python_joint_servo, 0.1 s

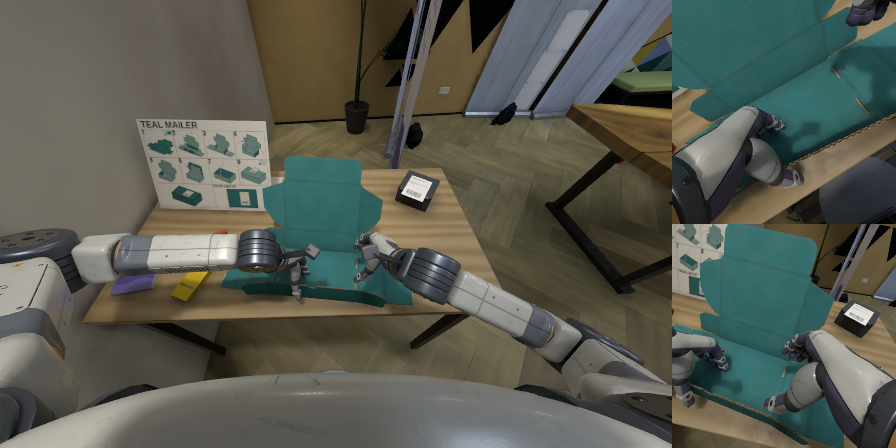R joints 23 41 -52 141 15 -81 85, 394 -57 904, 5 47 -88, 100 -10 0, 75, tips 15 2 125, 21 92 125, 4 92 125, -13 93 121, -27 94 107. L joints 64 47 -96 126 45 -68 87, 376 94 815, -36 -17 -92, -93 9 35, 75, tips 15 -4 126, 21 -95 127, 5 -92 125, -12 -93 121, -28 -95 107. Torso joints 696. Base. Head 0 52. Camera 122 0 1401, 62 0 -79, 0 -100 0
right.servo_j([0.394, 0.711, -0.904, 2.463, 0.267, -1.405, 1.480])
right.gripper.move(0.075)
right.move_thumb(0.015, 0.002, 0.125)
right.move_index(0.021, 0.092, 0.125)
right.move_middle(0.004, 0.092, 0.125)
right.move_ring(-0.013, 0.093, 0.121)
right.move_little(-0.027, 0.094, 0.107)
left.servo_j([1.112, 0.823, -1.669, 2.198, 0.793, -1.192, 1.511])
left.gripper.move(0.075)
left.move_thumb(0.015, -0.004, 0.126)
left.move_index(0.021, -0.095, 0.127)
left.move_middle(0.005, -0.092, 0.125)
left.move_ring(-0.012, -0.093, 0.121)
left.move_little(-0.028, -0.095, 0.107)
torso.move(0.696)
base.move(0.000, 0.000, 0.000)
head.move(0.001, 0.907)

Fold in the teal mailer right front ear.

right.servo_j([0.400, 0.708, -0.902, 2.456, 0.276, -1.406, 1.478])
right.gripper.move(0.076)
right.move_middle(0.004, 0.093, 0.125)
right.move_ring(-0.013, 0.094, 0.121)
right.move_little(-0.027, 0.095, 0.108)
left.servo_j([1.092, 0.817, -1.683, 2.163, 0.800, -1.163, 1.499])
left.gripper.move(0.091)
left.move_thumb(0.014, 0.008, 0.124)
left.move_index(0.021, -0.101, 0.125)
left.move_middle(0.004, -0.100, 0.125)
left.move_ring(-0.012, -0.099, 0.122)
left.move_little(-0.027, -0.099, 0.105)
torso.move(0.695)
